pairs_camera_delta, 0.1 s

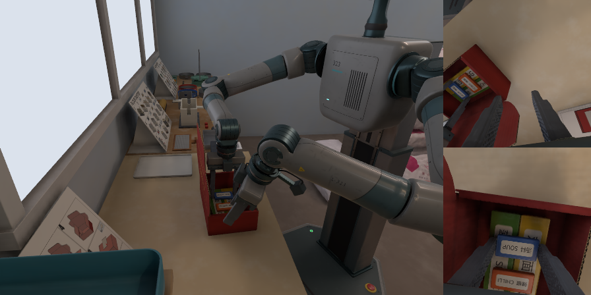R 7 172 1017, -5 90 44, 98 -3 17, 71. L 29 168 718, -33 66 68, -33 59 -74, 50. Base. Camera 644, 1 -89 -45

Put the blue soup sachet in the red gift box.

R: position x=+0 y=+0 z=+0 rotation rx=+0.0 ry=+0.0 rz=+0.0 grip=+13 | L: position x=+0 y=+0 z=+0 | base forward=+0 left=+0 turn_left=+0.0
